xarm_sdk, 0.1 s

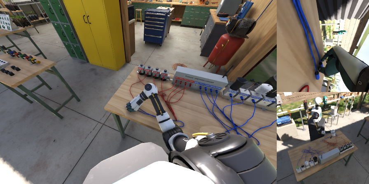R 455 -116 13, 50 52 -69, -72 69 0, 10, tips 15 29 125, 15 64 126, 6 44 74, -10 40 66, -21 39 60. Base. Head -22 48. Camera 70 -33 635, 61 -25 -75, -37 -93 0
arm.set_servo_cartesian([455.5, -115.5, 12.6, -179.9, 46.3, -133.7])
arm.set_gripper_position(85)
arm.move_thumb(14.6, 29.1, 124.6)
arm.move_index(15.2, 63.7, 125.5)
arm.move_middle(6.3, 43.7, 74.2)
arm.move_ring(-9.9, 40.2, 65.9)
arm.move_little(-21.5, 39.0, 59.9)
base.move(0.0, 0.0, 0.0)
head.move(-21.9, 48.0)

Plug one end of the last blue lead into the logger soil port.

arm.set_servo_cartesian([455.0, -115.9, 11.8, -179.9, 46.2, -133.7])
arm.set_gripper_position(17)
arm.move_thumb(14.7, 35.1, 124.6)
arm.move_index(15.2, 58.7, 125.5)
arm.move_middle(6.0, 43.6, 74.6)
arm.move_ring(-9.9, 40.3, 65.8)
arm.move_little(-21.2, 39.0, 60.1)
